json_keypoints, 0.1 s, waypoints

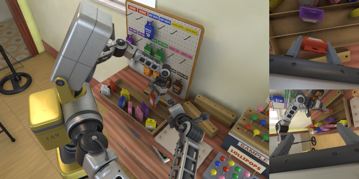R 405 -126 355, 23 85 -47, 26 -52 -81, 110. L 474 167 96, -32 -1 -95, -4 100 0, 54. Base. Camera 62 -569 1002, 26 66 -70, 92 -38 -1
{"right": {"points": [377.4, -228.2, 411.4, 387.9, -92.2, 408.0, 421.7, -159.6, 302.1]}, "left": {"points": [513.0, 168.5, 209.1, 472.5, 204.2, 95.6, 475.6, 129.8, 95.6]}, "base": [0.0, 0.0, 0.000]}

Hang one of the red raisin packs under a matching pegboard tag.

{"right": {"points": [376.4, -228.3, 411.8, 387.0, -92.3, 408.3, 420.7, -159.7, 302.4]}, "left": {"points": [504.1, 194.9, 267.1, 458.5, 221.4, 153.6, 473.4, 152.1, 153.6]}, "base": [0.0, 0.1, -0.001]}
